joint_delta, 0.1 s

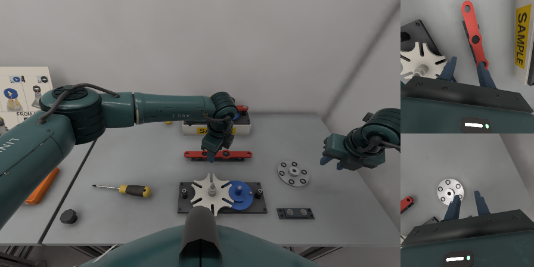R joints 34 75 -45 117 -121 78 61, 421 -388 119, 27 -12 -95, -39 -92 1, 33. L joints 81 2 -101 72 -102 76 131, 489 -49 82, 11 2 -99, 84 -54 8, 48. Torso joints 494. Base. Head 0 46. Camera 110 0 564, 70 0 -72, 0 -100 0

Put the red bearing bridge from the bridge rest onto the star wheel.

R500500500499501499499500 L479462524384528514592500 B500500500 E500500
